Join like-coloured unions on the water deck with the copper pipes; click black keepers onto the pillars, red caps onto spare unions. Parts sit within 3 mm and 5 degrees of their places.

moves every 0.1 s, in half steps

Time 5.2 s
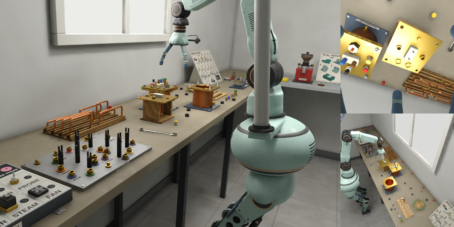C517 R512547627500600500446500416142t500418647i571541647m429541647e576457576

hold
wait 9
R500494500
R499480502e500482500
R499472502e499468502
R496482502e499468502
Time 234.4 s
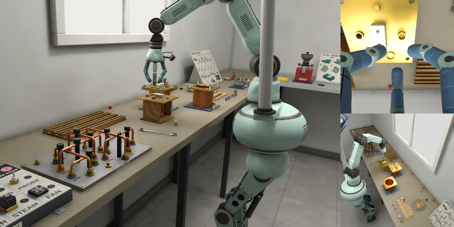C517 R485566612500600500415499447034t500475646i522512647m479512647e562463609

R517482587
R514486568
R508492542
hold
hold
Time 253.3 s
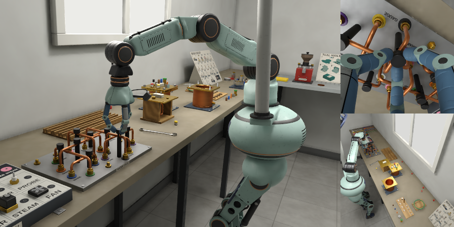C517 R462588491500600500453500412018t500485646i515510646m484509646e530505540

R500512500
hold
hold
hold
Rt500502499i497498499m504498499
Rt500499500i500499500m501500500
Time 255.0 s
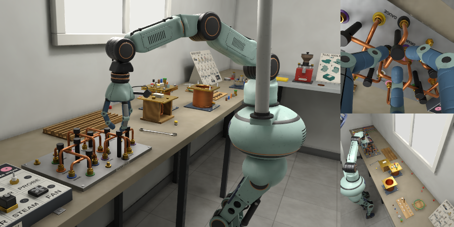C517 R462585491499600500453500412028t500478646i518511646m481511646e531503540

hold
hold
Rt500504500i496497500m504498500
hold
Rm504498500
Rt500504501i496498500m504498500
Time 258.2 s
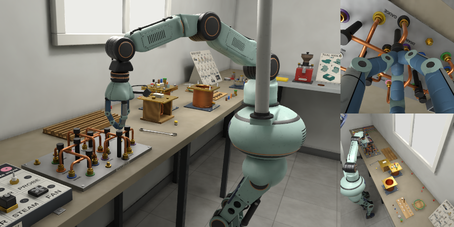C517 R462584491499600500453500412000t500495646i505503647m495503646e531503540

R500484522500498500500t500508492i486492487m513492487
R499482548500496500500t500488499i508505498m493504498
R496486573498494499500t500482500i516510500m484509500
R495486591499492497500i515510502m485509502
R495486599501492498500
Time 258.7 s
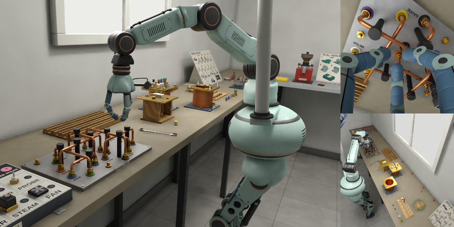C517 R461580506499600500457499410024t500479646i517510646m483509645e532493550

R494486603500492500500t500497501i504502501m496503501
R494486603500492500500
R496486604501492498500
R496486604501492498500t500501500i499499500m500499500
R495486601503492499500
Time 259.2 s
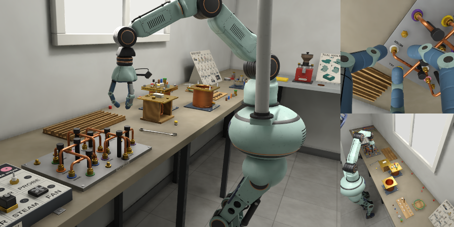C517 R460577534500600499464499407032t500476647i520512647m480512646e534482565

R494486603503492499500
R494486603501492498500
R494486603500492500500
R494486603500492500500
R494486603501492498500
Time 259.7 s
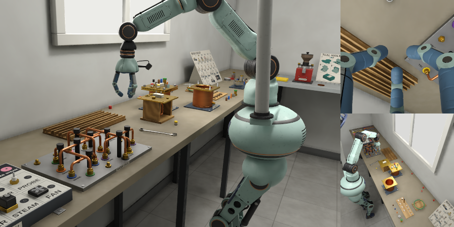C517 R458573563500600499472499404030t500477646i520512647m480511646e537476579

R495486601501492498500
R494486596500492500500
R496488580502494501500
R498492559503496499500
R498496530
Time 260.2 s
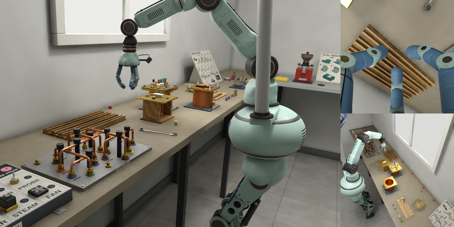C517 R457569586500600500478500403030t500477646i519512647m480511646e538475589

R499500509
hold
hold
hold
hold
B501496500
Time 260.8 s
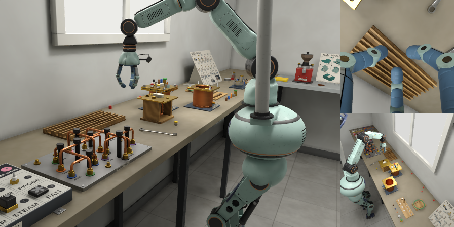C517 R457569588500600500478500402030t500477646i519511647m480511646e538475589

B503489500
B504482499
B505476499
B507472499
B508469499
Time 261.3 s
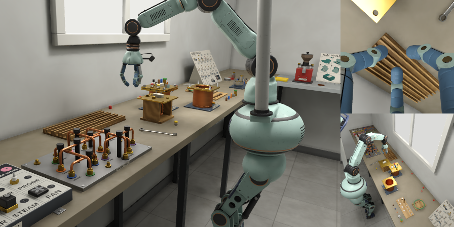C517 R460569600500600500478501403030t500477646i519511647m480511646e540475600

B508467499
B507467500
B507470500
B506474499
B505479499
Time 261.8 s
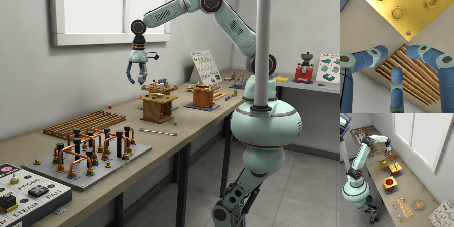C517 R464569615500600500477500403030t500477646i519511647m480511646e545475617

B503486499
B502493500
hold
hold
hold
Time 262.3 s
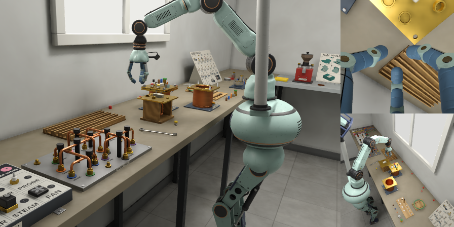C517 R465569619500600500477500403030t500477646i519511647m480511646e545475621

hold
R501500506
R500498529501498503500
R497494557502496504500
R496490583503494507500
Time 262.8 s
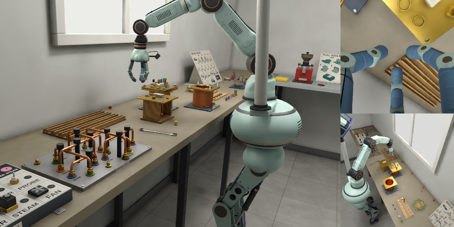C517 R465569628498600501479501402030t500477646i519512647m480511646e546474623

R497490595504492508500
R497490600504492508500
R497492600506492509500
R495492601507492507500
R497494600505492506500
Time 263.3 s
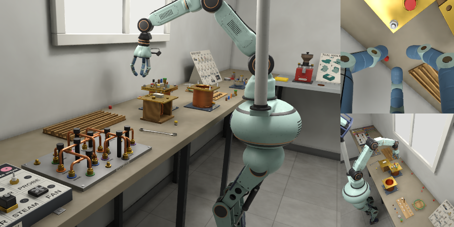C517 R464566656491599505487504401030t500477646i519511647m480511646e549474633

R498498601505492506500
R497502603506492509500
R497508600506494509500
R498516598507494507500
R496528594507492507500
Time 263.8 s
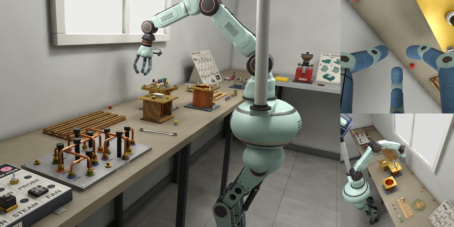C517 R463568684483598509494508401030t500477646i519511647m480511646e548477644

R496542590505492506500
R496556583505494506500
R498568577505496506500
R498574569505496506500
R499576565504494505500
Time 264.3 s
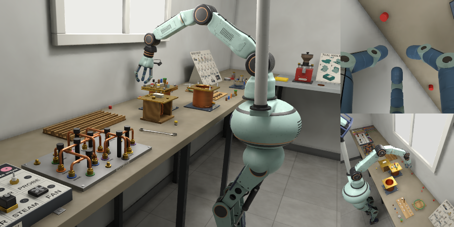C517 R462586705478597512499512401030t500477646i519511647m480511646e544488656

R500576560504496505500
R499574555504496505500
R499562540505496503500
R500546524
R500524507
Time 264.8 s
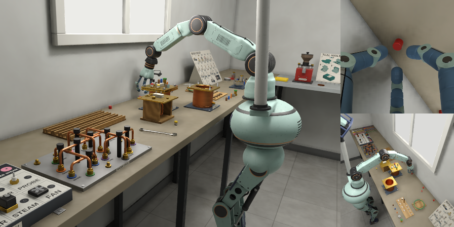C517 R461602716475596514502515401030t500477646i519511647m480511646e541501664

R499508502
hold
hold
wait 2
R501498498
R499498497
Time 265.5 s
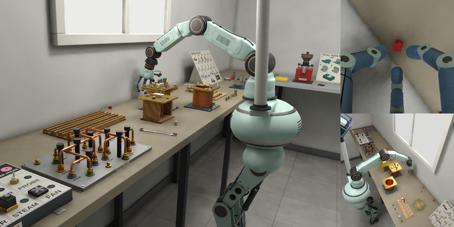C517 R461602716475596514501515401030t500477646i519511647m480511646e540502664

hold
hold
hold
R492514504499500502500
R483528507
R485532507
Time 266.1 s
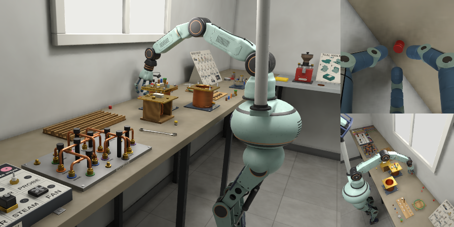C517 R460604717474596514502514401030t500477646i519511647m480511646e539505665

R492530504
R499526502
R500520500
R500510500
hold
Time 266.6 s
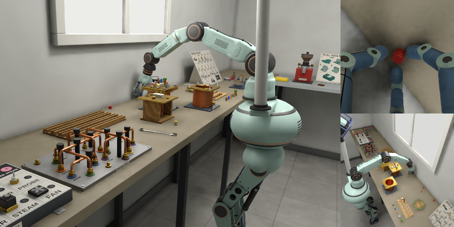C517 R458611717474596514501514401030t500477646i519511647m480511646e538510666

hold
R500500500
Rt500505500i496497500m504498500
hold
Rt500505500i496497500m504498500
Rt500501500i499499500m501500500
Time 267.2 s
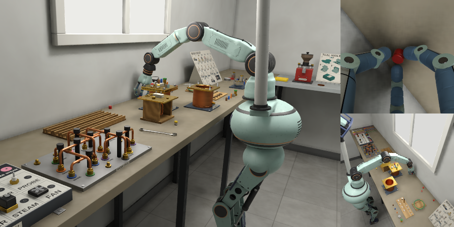C517 R458611717474596514501514401022t500482646i516509647m483509646e538510666

Rt500504499i495497498m505498498
Rt500501500i499500500m502499500
R501500498t500503499i496498498m503498499
R508502496498500496500t500505498i493496497m506496497
R515502493495500489500t500500501i501501501m500500501
R518502491493500485500
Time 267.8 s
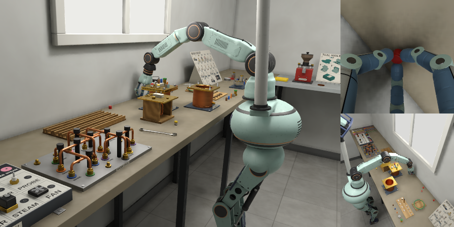C517 R460611717476596512502513401013t500485646i512507645m487507645e538510666

R522504489493500485500t500498501
R522504489491500484500
R521502488491500484500
R522502489491500484500
R522502489493500485500
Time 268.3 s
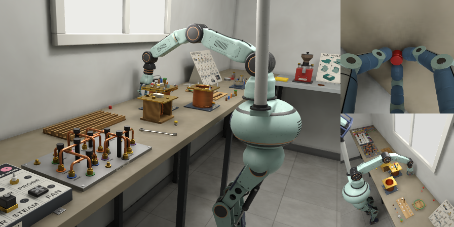C517 R466612713490599505503506400018t500483647i514508647m485508647e537512667

R520500489492500487500
R516500491494500488500
R511502495496500492500
hold
hold
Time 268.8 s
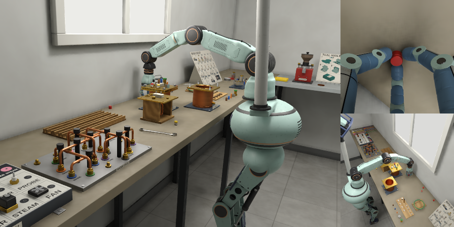C517 R470612711500600500503500400018t500483647i514508647m486508647e536514667

hold
Rt500502499i498498499m503499499
Rt500506498i493496497m507496497
Rt500502499i498499499m502499499
Rt500504499i495497498m505497498
Rt500505498i493496497m506496497
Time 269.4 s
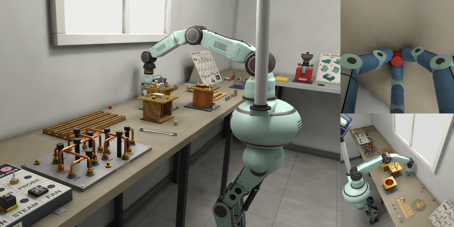C517 R470612711500600500503500400014t500485646i513507646m487508646e536514667

hold
Rm507496497
Rt500506498
R500496500
R500492500
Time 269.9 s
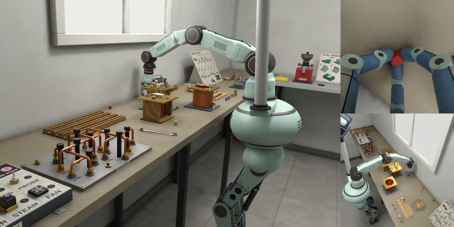C517 R470612711500600500503500400012t500485647i512507646m488507646e536514667

R500476500
R498452499
R498430492500504500500
R497414483500506500500
R497410473500510500500
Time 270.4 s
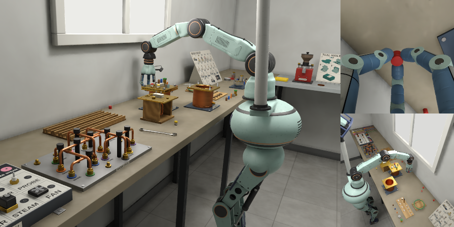C517 R470597709499600500501500400012t500486647i512507646m488507646e538505664

R496408463500516500500
R495406455500520500500
R493406451498520499500
R493410447499522497500
R493418439499526497500
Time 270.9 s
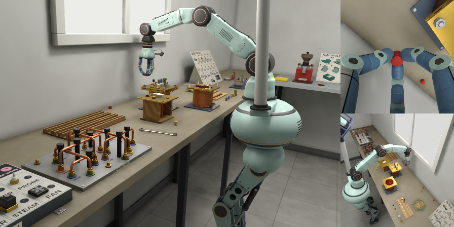C517 R468570695500600500480500402012t500486647i512507646m488507646e543490656

R491434428500530500500
R491462421500532500500
R490488413498536499500
R489512407498538499500
R489520400500542500500
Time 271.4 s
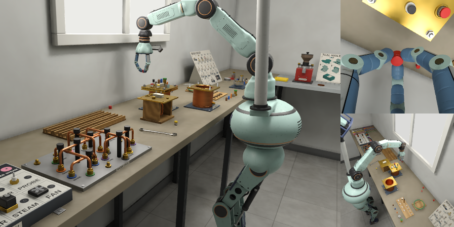C517 R466564674500600500452500412012t500486647i512507646m488507646e545481644

R490516398500542500500
R488510397500542500500
R488508397500544500500t500505497m506495497
R488508397498544499500
R489512400498542499500
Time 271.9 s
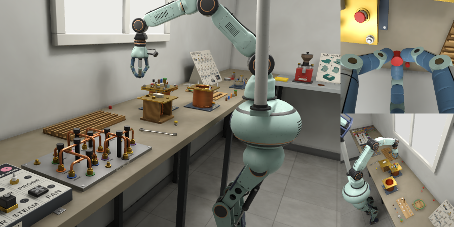C517 R463567643501600501419501442013t500485646i512507646m488507646e544478632

R490512408499538502500
R493508429499530502500
R496504456500520500500
R498504482
hold
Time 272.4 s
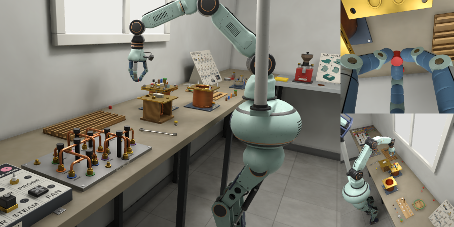C517 R461569630500600501409501459013t500485646i512507646m488507646e543478625

R499500502
hold
B499502500
B497506500
B495512500
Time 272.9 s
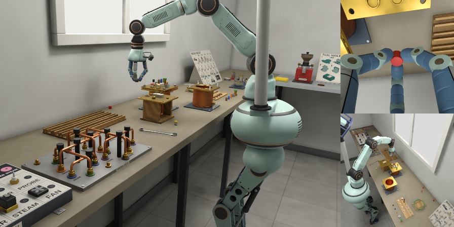C517 R461569628500600500409500459013t500485646i512507646m488507646e543478624

B492518500
B489524500
R499500497500500500500 B487528499
B485531499
B485533499
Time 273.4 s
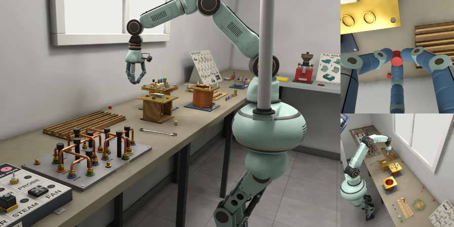C517 R460569614500600500409500459013t500485646i512507646m488507646e542478609

B484534500
R500500500 B484534500
B485533500
B486531499
B488527499
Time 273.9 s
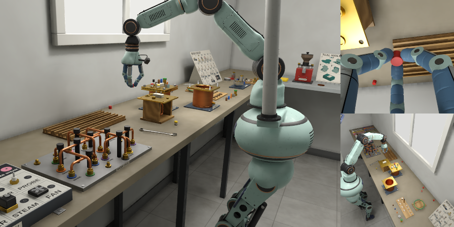C517 R459569593500600500409500459013t500485646i512507646m488507646e541478589

B490523500
B492518500
B494511500
B497505500
B500503500
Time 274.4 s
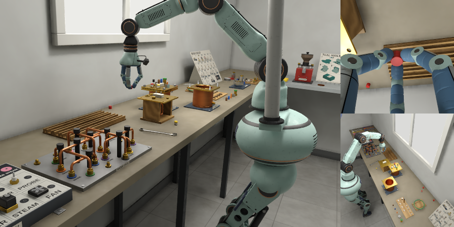C517 R459569585500600500409500459013t500485646i512507646m488507646e540478580

B503505500
B506510500
B508516500
B510522499
Ri494496497m507496496 B512526499
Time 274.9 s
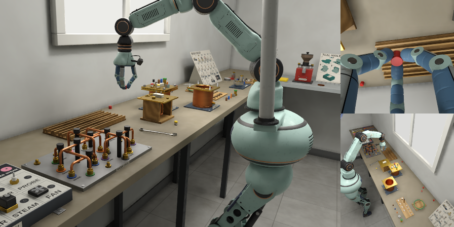C517 R451569580500600500409500459013t500485646i512507646m488507646e534478576

B514529500
B515531500
B516533500
B517535500
B518536500
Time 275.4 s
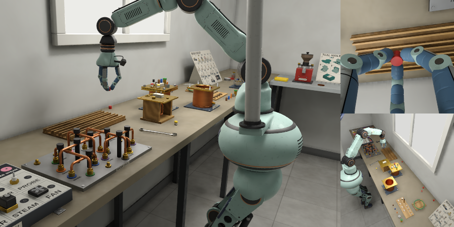C517 R435569568500600500409500459012t500485646i512506646m488507646e518478564

B518536499
B517535499
B517534500
B516532500
B514529500
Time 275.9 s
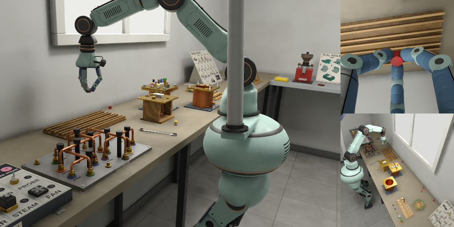C517 R418569556500600500409500459012t500485646i512506646m488507646e501478552

B512526500
B511522500
B509518500
B507513500
B504507499
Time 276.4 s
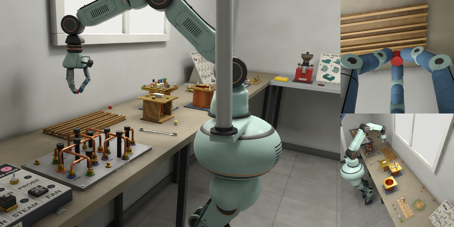C517 R408569550500600500409500459012t500485646i512506646m488507646e491478545

hold
hold
hold
hold
R499502494500502500500
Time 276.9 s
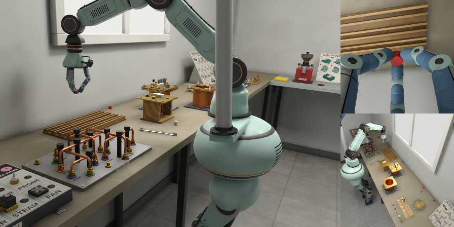C517 R409569550500600500409500459012t500485646i512506646m488507646e490478545

R498512472500512500500
R494522445500522500500
R490532420500532500500
R488538409500538500500
R490542406500540500500
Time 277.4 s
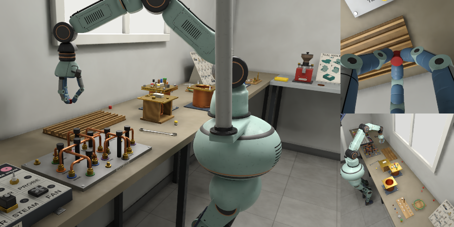C517 R406577531501600500401501485012t500485646i512506646m488507646e487481538

R490540406500540500500i493497497m505495497
R491538404500540500500
R489540403499540502500
R489540403501540503500
R490540406500540500500
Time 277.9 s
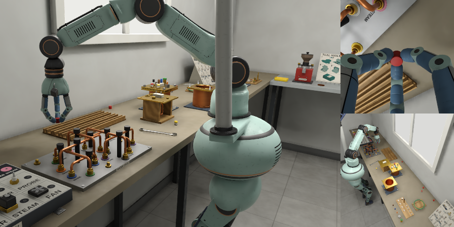C517 R404588505500600501403500523012t500485646i512507646m488506646e481490525

R490540406500540500500
R488540404499542502500
R489540403499542502500
R490540406499540502500i495496497m507497497
R491536414499536502500
